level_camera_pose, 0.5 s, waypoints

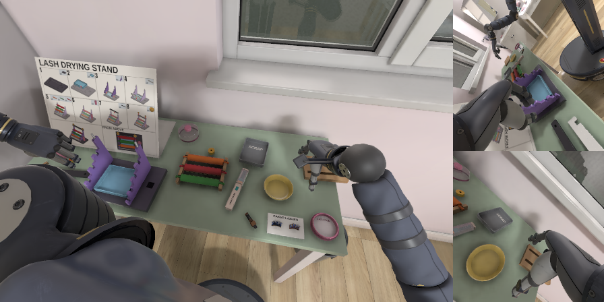R 235 506 339, -1 100 6, 3 -6 100, 96, tips 15 -13 123, 24 106 124, 6 106 125, -10 40 66, -21 40 59. L -454 488 351, 11 97 23, -97 6 24, 18, tips 15 -31 125, 24 -63 126, 7 -63 125, -10 -40 66, -21 -39 59. Base. Head 33 51. Camera 611, 0 78 62, 100 0 0
R559626335499600506503494600096t500500500i500500500m500500500r500500500l500500500 L386622338511597523403506524018t500500500i500500500m500500500r500500500l500500500 B500500500 E500500

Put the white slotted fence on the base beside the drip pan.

R581639349500600500510500599096t500501500m500499500r500501499 Li500501500 E499500
